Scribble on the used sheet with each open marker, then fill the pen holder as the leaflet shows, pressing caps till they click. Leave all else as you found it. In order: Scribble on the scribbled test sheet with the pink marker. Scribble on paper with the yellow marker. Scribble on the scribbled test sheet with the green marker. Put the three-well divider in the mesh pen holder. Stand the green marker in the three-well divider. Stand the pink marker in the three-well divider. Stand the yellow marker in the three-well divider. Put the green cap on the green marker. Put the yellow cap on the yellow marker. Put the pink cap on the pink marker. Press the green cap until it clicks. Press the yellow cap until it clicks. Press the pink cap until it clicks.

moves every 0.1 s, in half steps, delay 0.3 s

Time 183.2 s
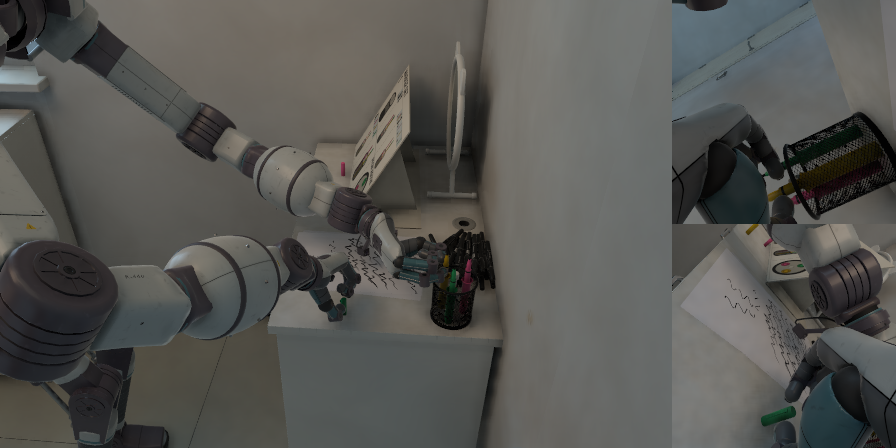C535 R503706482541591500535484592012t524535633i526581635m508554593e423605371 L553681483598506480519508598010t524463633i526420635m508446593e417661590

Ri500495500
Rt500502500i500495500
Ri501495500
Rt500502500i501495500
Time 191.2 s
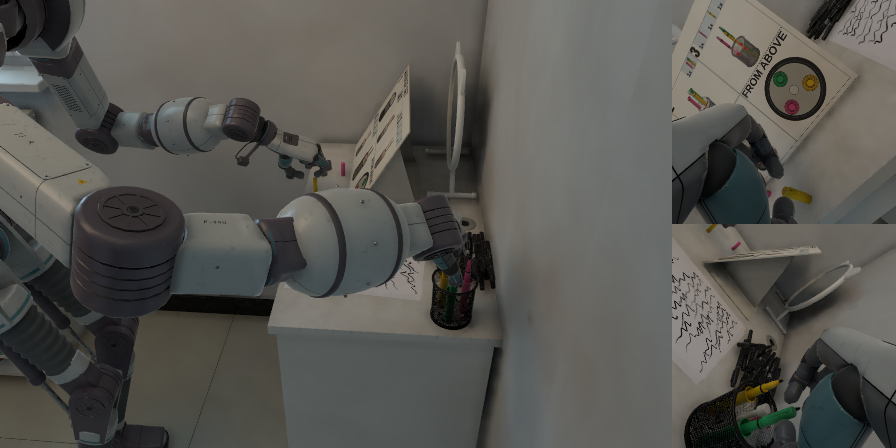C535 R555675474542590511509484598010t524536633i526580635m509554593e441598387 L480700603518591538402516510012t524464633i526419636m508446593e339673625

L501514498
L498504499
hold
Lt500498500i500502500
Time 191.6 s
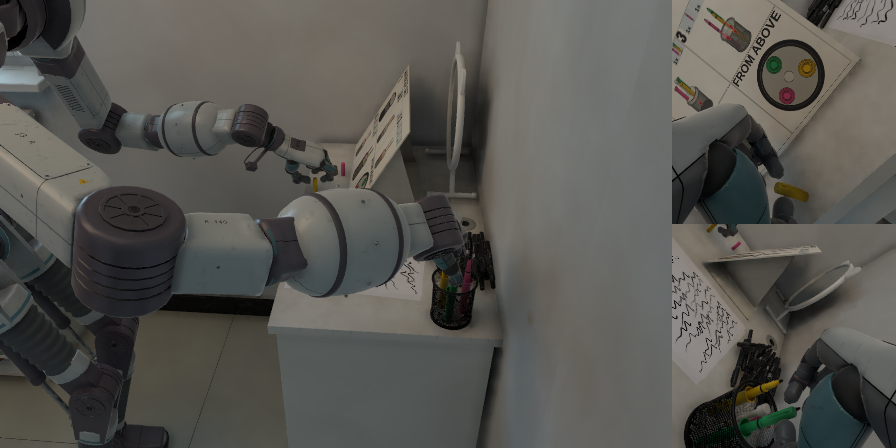C535 R555675474542590511509484598010t524536633i526580635m509554593e441598387 L482705605518591538402516510012t524464633i526419636m508446593e339673625

Lt500495500i500505500
Li500505500
Li501505500
Li501505500
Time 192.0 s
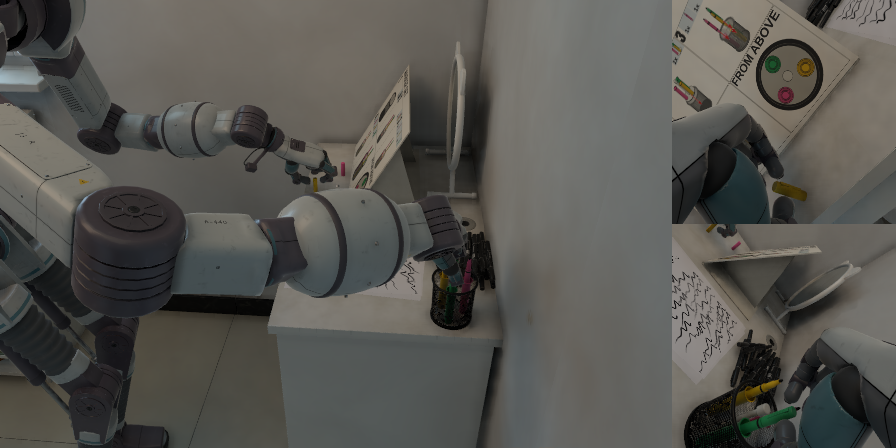C535 R555675474542590511509484598010t524536633i526580635m509554593e441598387 L482705605519591538402516510009t524463633i526421636m508446593e339673625

Lt500498500i501505500
Lt500497500i500505500
Lt500496500i500505500
Lt500499500i500502500
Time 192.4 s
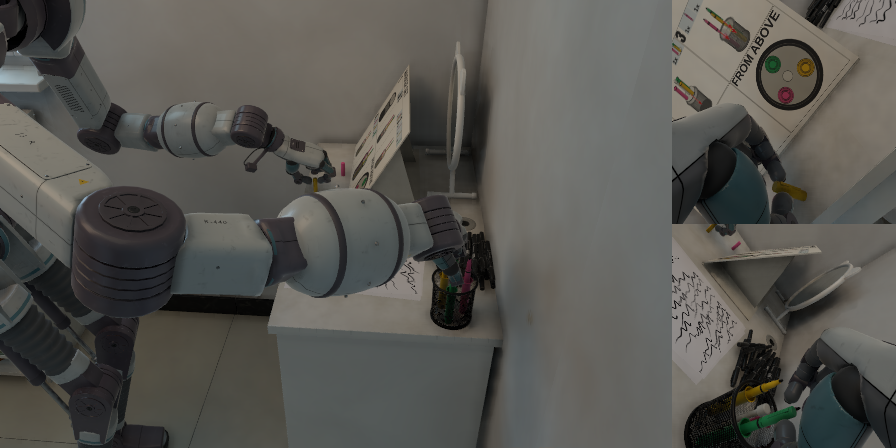C535 R555675474542590511509484598010t524536633i526580635m509554593e441598387 L482705605519591538402516510002t524459633i527427636m508446593e339673625

Lt500499498i500502498m500500499
Lt501496497i501505496m500500496
Lt501494496i501506496
Lt501494498m500500496
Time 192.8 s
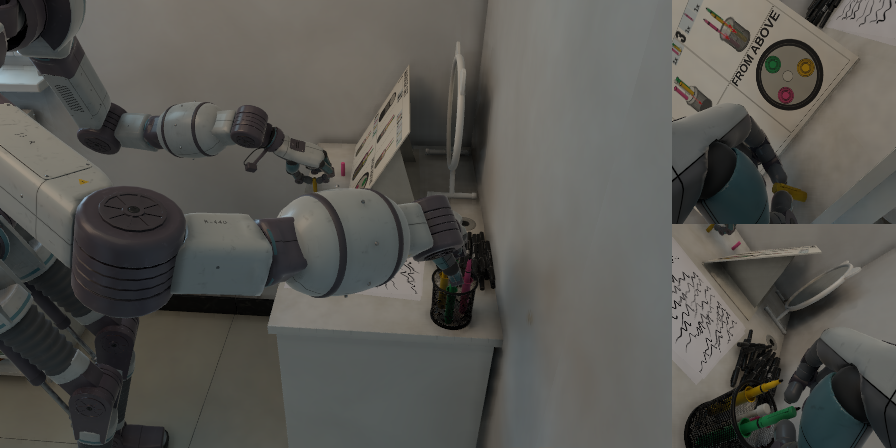C535 R555675474542590511509484598010t524536633i526580635m509554593e441598387 L482705605519591538402516510000t524458633i527430635m508446592e339673625

Lt501494498i501506498m500500496
Lm500500496
Lt501494498m500500496
Lm500500496
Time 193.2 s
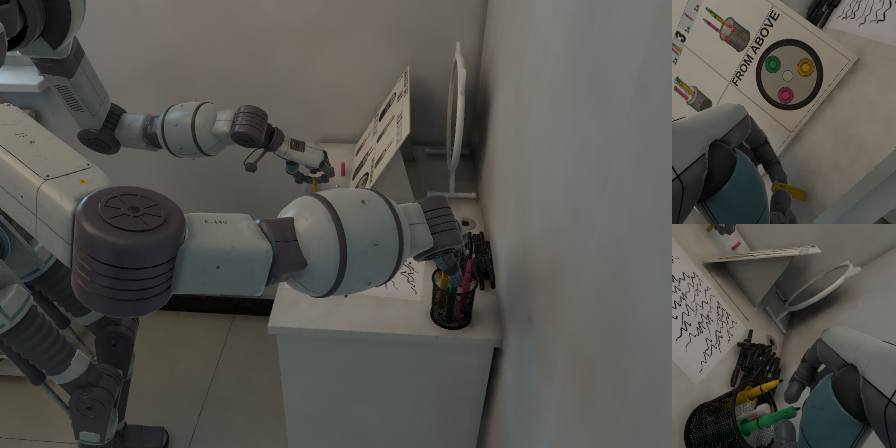C535 R555675474542590511509484598010t524536633i526580635m509554593e441598387 L482705605519591538402516510000t524457632i527431635m508446588e339673625

R500496500 L500498500
R499474496 L501478496m500500496
R499452487 L505458491500504500500
R500446456500506500500e484464470 L518454468500516500500
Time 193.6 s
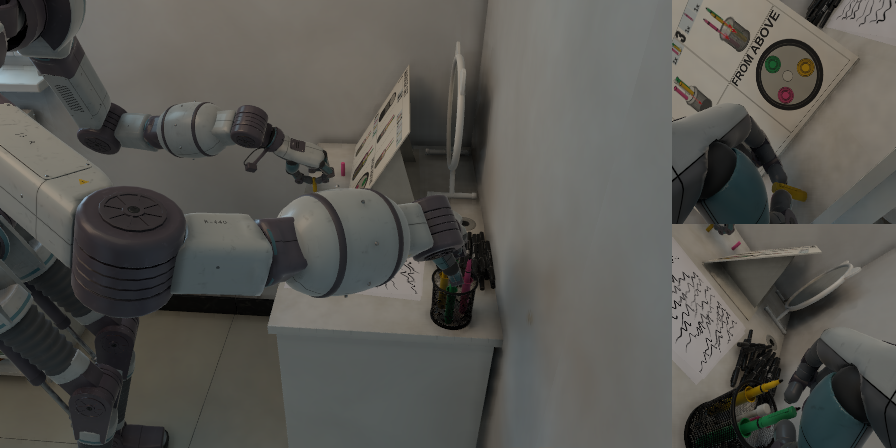C535 R555675474542590511509484598010t524536633i526580635m509554593e441598387 L482705605518591538402516510000t524457633i527431635m508445582e339673625

R500462427500512500500e472466459 L531466444499528502500m500499498
R504472407500518500500e466474453 L539472430499534502500
R503484405500520500500e461482453 L542476427500536500500
R505482404500520500500e464482458 L544474427498536499500
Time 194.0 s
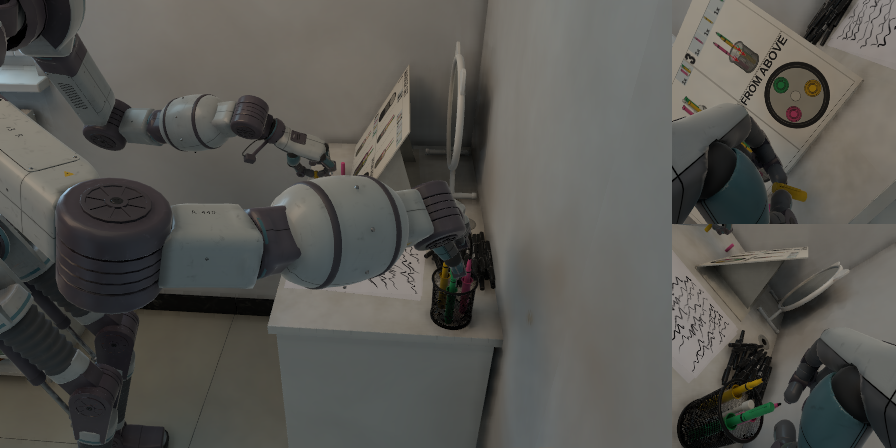C535 R555665465543590509514484598010t524536633i526580635m509554593e437591381 L486697598523591536404516521000t524457633i527431635m508445579e345671629

R505480410500518500500e466480465 L541474429498536501500
R503488426500516500500e474486474 L540476428498536501500
R503492447500512500500e480490482 L541476429498536499500
R502498471 L544476427498538499500
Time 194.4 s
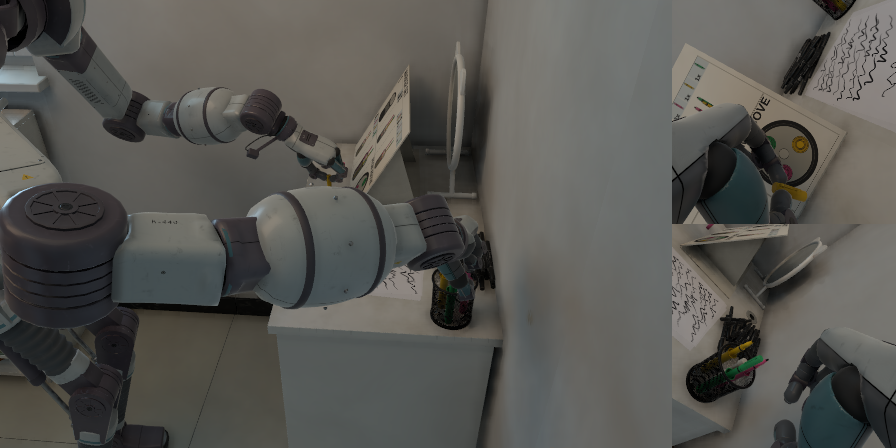C535 R556661443543590503528484595010t524536633i526580635m509554593e430587371 L496691582531591529413515546000t524457633i527431635m508444578e358667633

L544474427498538501500
L543476429498536501500
L543476429498536501500
L543474429498538501500
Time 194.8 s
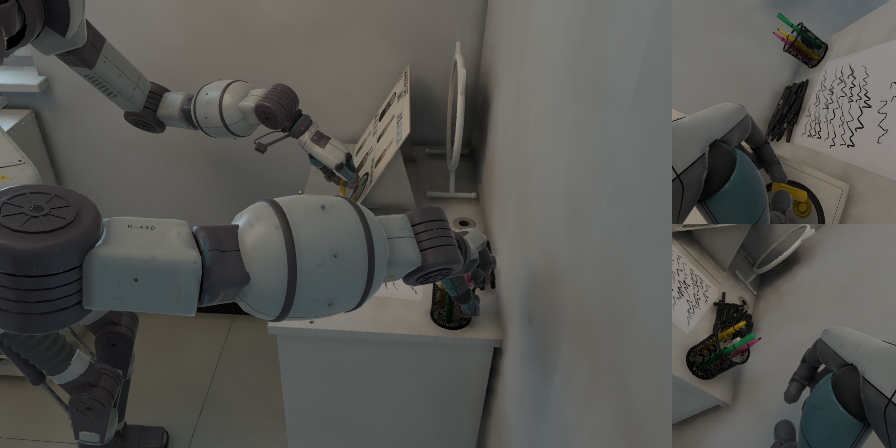C535 R556660436543590501533484593010t524536633i526580635m509554593e427586369 L506685563538591518431515571000t524457633i527431635m508444578e374662635

L544474427496538501500
L544474427496536501500
L544474427498536499500
L546474428498536499500
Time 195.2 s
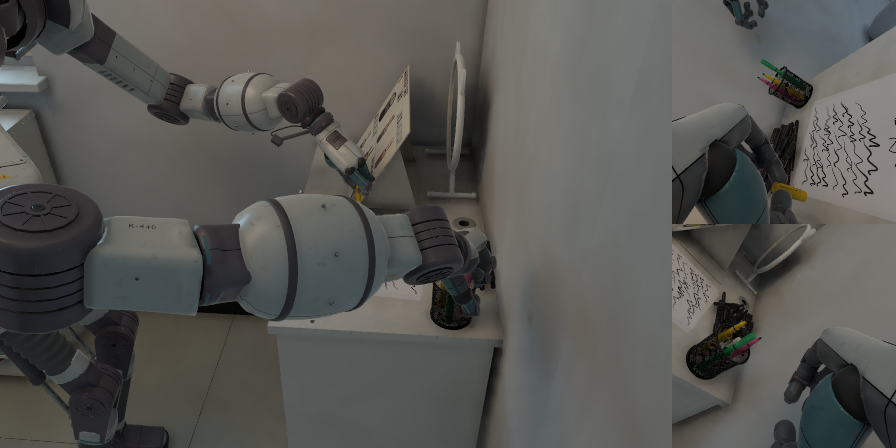C535 R556660436543590500533484593010t524536633i526580635m509554593e427586369 L515680549541591508450515585000t524457633i527431635m508444578e391655633

L546474428498538501500
L546474428499536502500
L544474427500536500500
L544476427498536499500
